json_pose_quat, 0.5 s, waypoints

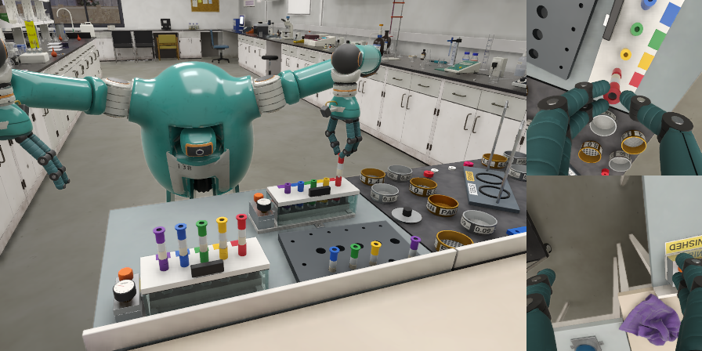R 553 -316 237, 1 0 -100, 0 100 0, 126, tips 0 -75 146, 12 74 147, -12 74 147. L 357 389 192, 5 3 -100, -88 -47 -5, 10, tips 0 15 146, 12 -13 147, -12 -13 147. Camera 1217 45 527, -90 14 -41, 15 99 1
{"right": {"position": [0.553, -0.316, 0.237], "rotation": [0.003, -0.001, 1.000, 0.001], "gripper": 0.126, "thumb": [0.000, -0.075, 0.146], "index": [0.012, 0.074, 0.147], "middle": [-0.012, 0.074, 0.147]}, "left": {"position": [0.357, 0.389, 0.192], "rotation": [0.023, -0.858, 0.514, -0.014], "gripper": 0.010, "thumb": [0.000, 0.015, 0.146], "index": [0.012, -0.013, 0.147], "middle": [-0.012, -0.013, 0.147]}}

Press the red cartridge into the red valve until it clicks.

{"left": {"position": [0.356, 0.388, 0.189], "gripper": 0.000, "thumb": [0.000, -0.004, 0.137], "index": [0.012, 0.001, 0.141], "middle": [-0.012, -0.001, 0.141]}}
